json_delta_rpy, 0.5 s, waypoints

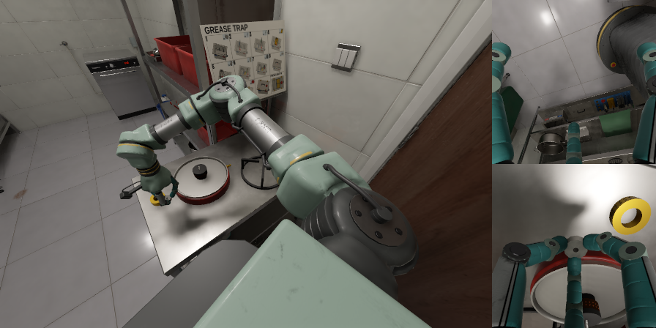R 524 -108 86, 0 0 -100, 89 -45 0, 20, tips 0 -17 146, 18 10 146, -15 9 146. L 404 332 270, 0 0 -100, 0 -100 0, 142, tips 0 82 147, 71 -41 147, -71 -41 147. Base. Head -47 45. Camera 82 -58 598, 49 -52 -70, -73 -69 0

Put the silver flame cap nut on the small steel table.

{"right": {"position": {"x": -7.9, "y": 37.4, "z": -66.6}, "rotation": {"roll": 0.6, "pitch": 0.0, "yaw": -9.1}, "grip": 0.04, "thumb": {"thumb_x": 0.0, "thumb_y": 7.5, "thumb_z": -3.5}, "index": {"index_x": -10.0, "index_y": -5.5, "index_z": -5.0}, "middle": {"middle_x": 9.5, "middle_y": -5.5, "middle_z": -4.9}}, "left": {"position": {"x": 0.1, "y": 0.0, "z": 0.0}, "rotation": {"roll": 0.0, "pitch": -0.1, "yaw": 0.0}}, "base": {"forward": -0.1, "left": 0.0, "turn_left": 0.0}, "head": {"pan": 0.1, "tilt": 0.0}}
